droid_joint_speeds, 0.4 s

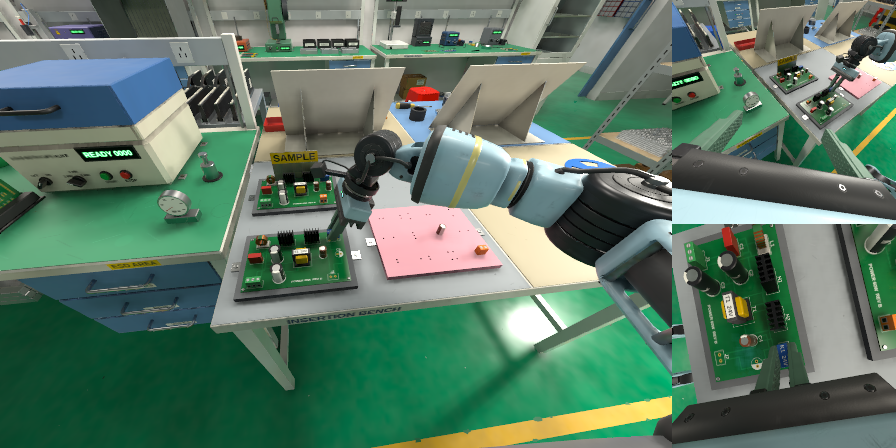R joints 120 22 -88 82 -80 71 -36, 574 -18 39, -3 39 -92, 100 6 0, 12. L joints 45 60 49 127 -78 97 -9, 392 410 286, 71 -48 -52, -62 -77 -13, 110. Torso joints 317. Base. Head -3 45. Camera 223 -5 419, 70 -4 -71, -6 -100 0

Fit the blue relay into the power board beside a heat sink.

[-0.03, 0.00, -0.01, 0.00, -0.02, -0.03, -0.01, 1.00, 0.00, 0.00, 0.00, 0.00, 0.00, 0.00, 0.00, 0.00, 0.000, 0.000, 0.000, 0.000, 0.00, 0.00]
